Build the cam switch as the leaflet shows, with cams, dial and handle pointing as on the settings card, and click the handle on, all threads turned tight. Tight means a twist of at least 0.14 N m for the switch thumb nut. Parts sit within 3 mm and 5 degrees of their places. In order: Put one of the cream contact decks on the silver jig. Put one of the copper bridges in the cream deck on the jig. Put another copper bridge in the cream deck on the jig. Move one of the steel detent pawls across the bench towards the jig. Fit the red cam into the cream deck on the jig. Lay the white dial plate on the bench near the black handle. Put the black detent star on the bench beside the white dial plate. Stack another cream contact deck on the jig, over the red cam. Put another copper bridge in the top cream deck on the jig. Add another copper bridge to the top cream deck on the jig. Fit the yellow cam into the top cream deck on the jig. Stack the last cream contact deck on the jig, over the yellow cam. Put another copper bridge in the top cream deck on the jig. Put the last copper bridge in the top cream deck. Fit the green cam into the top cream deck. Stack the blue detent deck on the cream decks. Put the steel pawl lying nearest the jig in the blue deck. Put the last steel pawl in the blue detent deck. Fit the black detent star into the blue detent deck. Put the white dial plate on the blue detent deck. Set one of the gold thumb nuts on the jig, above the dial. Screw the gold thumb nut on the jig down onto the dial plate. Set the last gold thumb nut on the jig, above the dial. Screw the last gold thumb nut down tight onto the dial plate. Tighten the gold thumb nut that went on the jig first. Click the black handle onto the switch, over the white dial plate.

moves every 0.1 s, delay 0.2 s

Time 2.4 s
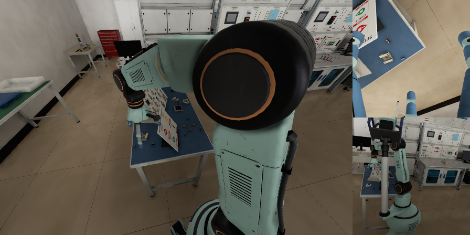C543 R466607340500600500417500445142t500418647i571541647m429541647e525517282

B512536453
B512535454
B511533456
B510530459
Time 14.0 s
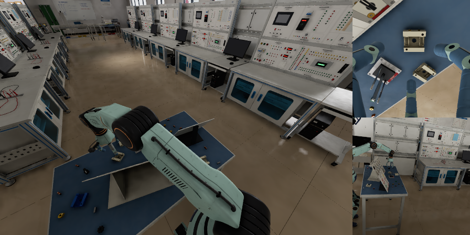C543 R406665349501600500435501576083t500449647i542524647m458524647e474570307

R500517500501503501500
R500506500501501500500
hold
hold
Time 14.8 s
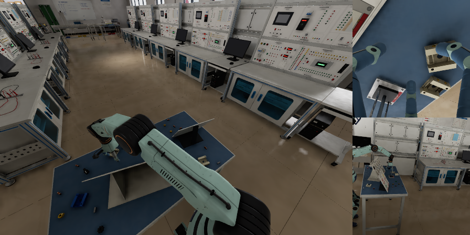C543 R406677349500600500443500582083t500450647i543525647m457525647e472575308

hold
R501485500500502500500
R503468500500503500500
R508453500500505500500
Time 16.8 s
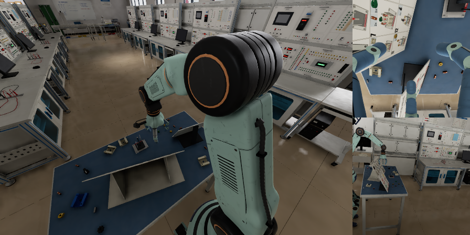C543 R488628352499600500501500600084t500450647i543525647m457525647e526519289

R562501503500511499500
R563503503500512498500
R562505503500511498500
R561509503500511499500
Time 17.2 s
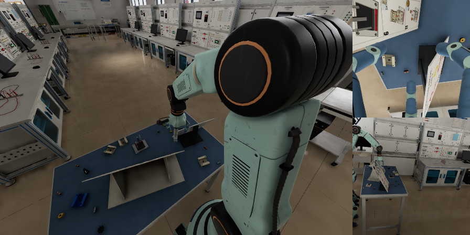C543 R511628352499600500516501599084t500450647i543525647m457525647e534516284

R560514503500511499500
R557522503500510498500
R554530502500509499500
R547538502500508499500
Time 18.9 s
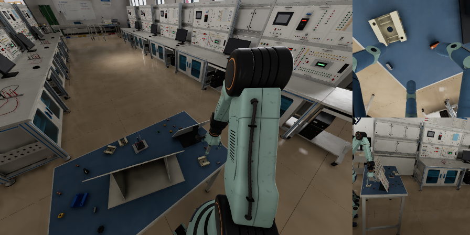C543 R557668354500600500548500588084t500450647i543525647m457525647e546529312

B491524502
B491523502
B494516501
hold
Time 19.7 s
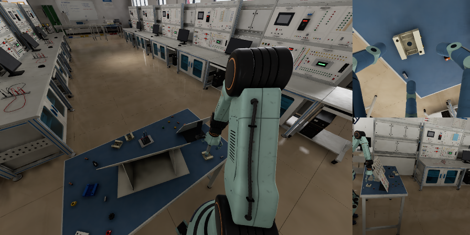C543 R557668354500600500549500587084t500450647i543525647m457525647e546529312

R499521497
R500519499
R501511500
hold
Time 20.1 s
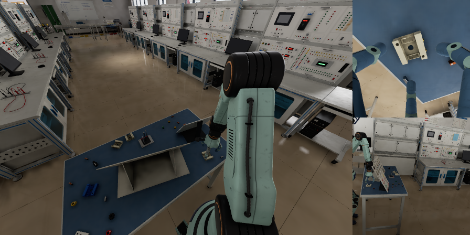C543 R557676353500600499550500587084t500450647i543525647m457525647e547534319

hold
hold
R500508497500502500500
R499516495
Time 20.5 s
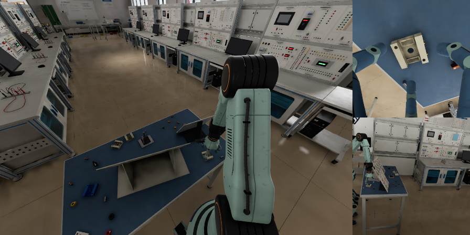C543 R557677353500600500549500587084t500450647i543525647m457525647e547534320

R499520496500501500500
R500519498
R500513500
R500507500
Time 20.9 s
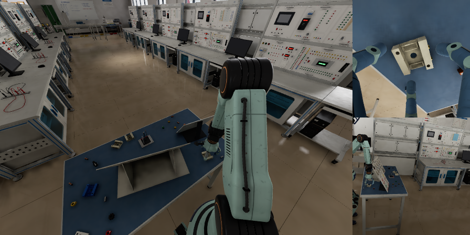C543 R557684351500600499551500586084t500450647i543525647m457525647e548539325

hold
hold
hold
Rt500505500i496498500m504498500
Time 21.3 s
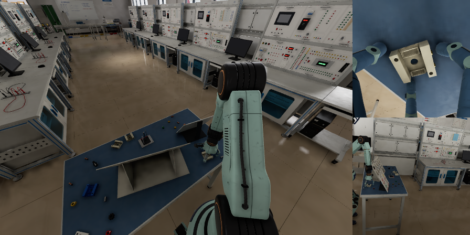C543 R557686351500600500551500586084t500450647i543525647m457525647e548541326

hold
Rt500505500i496498500m504498500
Rt500505500i496497500m504497500
Rt500505500i496497500m504497500
Rt500505500i496497500m504497500
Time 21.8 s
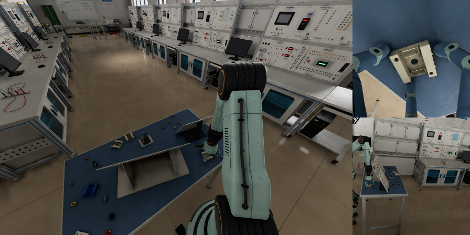C543 R557686351500600500551500586072t500457647i539522647m462522647e548540326

Rt500505500i496498500m505498500
Rt500501500i495498500m501500500
Rt500503499i496498499m504498499
Rt500506498i492496498m508495498
Ri493496498
hold
Ri494496499
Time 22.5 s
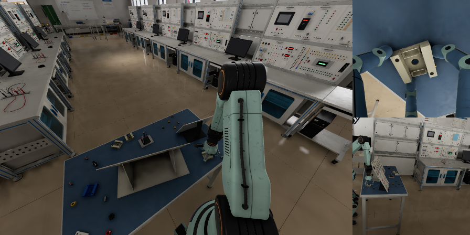C543 R557686351500600500551500586066t500460646i535521646m464521646e548541326

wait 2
R500484500
R499466501
R497451501500499500500
R493442502500498500500
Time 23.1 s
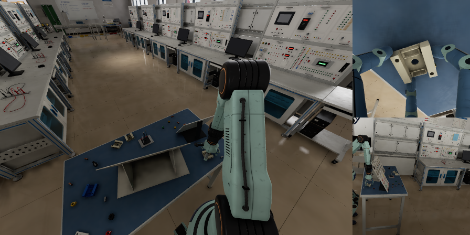C543 R557679351500600500551500586066t500460646i536520646m464521646e547535321

R487439504500497500500
R480439506
R471443508499497500500
R463448510499497500500
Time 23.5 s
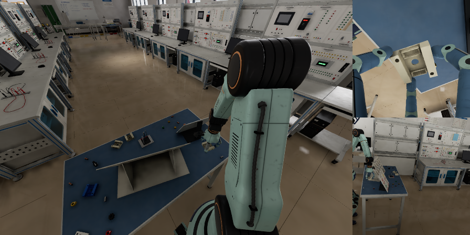C543 R551653353500600501549499587066t500460646i536520646m464521646e543521300

R455457513499497500500m506494499
R449464515500496501500
R443473516500496501500
R440480517499497501500
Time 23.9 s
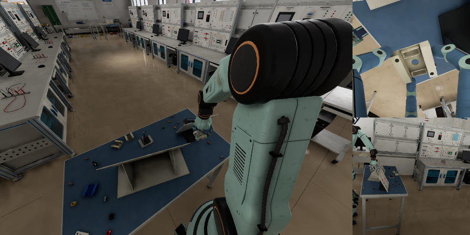C543 R530632359501600500543499590066t500460646i535520646m464520646e537517290

R437487518499497501500
R437493518500496501500
R436497518500496501500
R436500518500496501500
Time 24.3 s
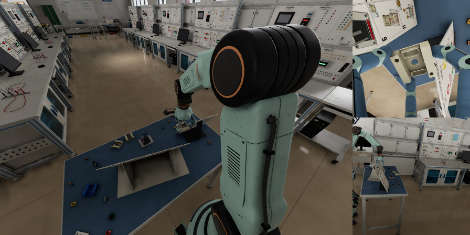C543 R503627367501600500539500592066t500460646i535520646m464520646e530520295

R436501518500496501500
R437503517500497502500
R438508517501497502500
R437514517501497501500
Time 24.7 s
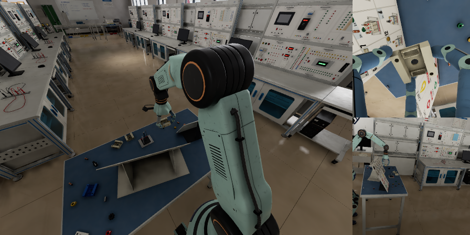C543 R479627373501600499534500594066t500460646i535520646m464520647e518529305

R441525516500497501500
R447536515500497501500
R459547512500497501500
R472553508501497501500
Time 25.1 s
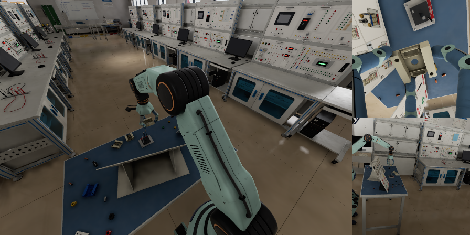C543 R454637380501600499530500595066t500460646i535520646m464520647e503544315

R484547504
R493536501
R498520500500499501500
R500507500500499501500
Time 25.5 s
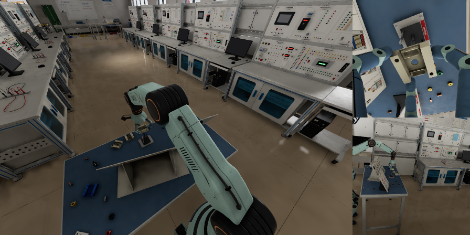C543 R446656382501600500528500596066t500460646i535520646m464520647e496557321

hold
Ri495496499m507496499
hold
R499502500
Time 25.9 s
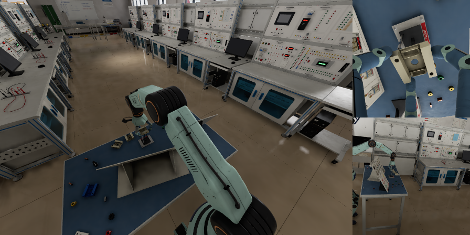C543 R446658383500600500527500596066t500460646i535520646m464520647e496557321

R499503500
R499504500
R500505500
R500505500
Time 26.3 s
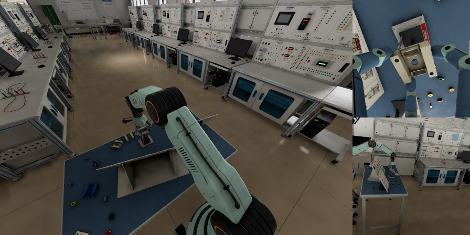C543 R446659382500600500527500596066t500460646i536520646m464520647e495558322

R500505500
R500505500
R500505500
R500505500
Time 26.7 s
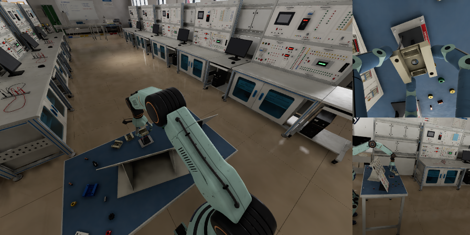C543 R446661383500600500527500596066t500460646i536520646m464520647e495559322

R500505500
R500500500
hold
hold
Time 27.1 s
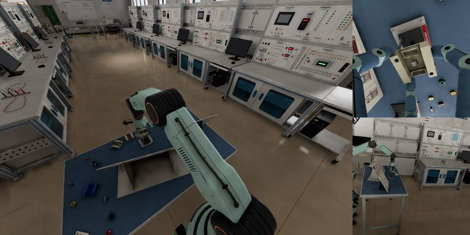C543 R446662382500600500527500596066t500459646i536520646m464520647e495560322

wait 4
R500501500
R500502499
R500502499
hold
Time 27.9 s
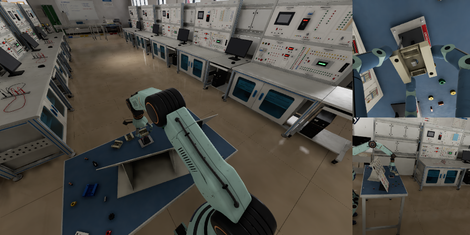C543 R446663382500600500527500596066t500459646i536520646m464520647e495560322

Rm507495498
hold
R500501500
R500508500501500500500
R500519500
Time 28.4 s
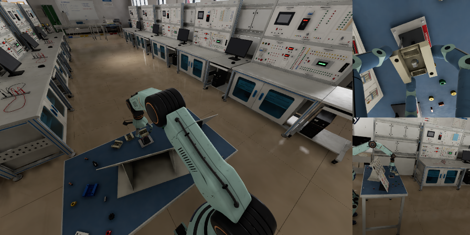C543 R446663382500600500527500596066t500459646i536520646m464520646e495560322

R500528500
R500533500
R500533500
R500529500
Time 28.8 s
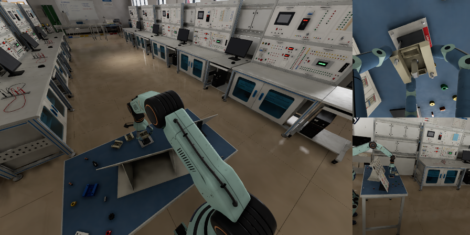C543 R446672382500600500527500596066t500459646i536520646m464520646e493565324

R500519500
R500509500t500505500i495497499m506495499
R500503500t500502500i498499500m503498500
Rt500499500i501500500m499500500
